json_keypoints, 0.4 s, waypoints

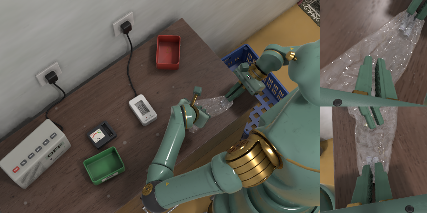R 344 8 786, 7 79 -61, 100 -9 0, 6. L 370 118 779, 13 -55 -83, -97 -24 0, 7. Camera -104 618 2502, 31 -21 -93, -61 -79 -2
{"right": {"points": [335.7, -86.8, 859.8, 330.8, 8.6, 786.1, 356.8, 6.4, 786.1]}, "left": {"points": [354.1, 183.7, 877.8, 356.7, 114.9, 778.5, 382.9, 121.3, 778.5]}}

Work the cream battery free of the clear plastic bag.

{"right": {"points": [335.6, -86.8, 858.4, 329.5, 8.3, 784.1, 357.5, 5.9, 784.1]}, "left": {"points": [355.5, 191.6, 877.4, 357.4, 122.7, 778.2, 385.0, 129.4, 778.1]}}
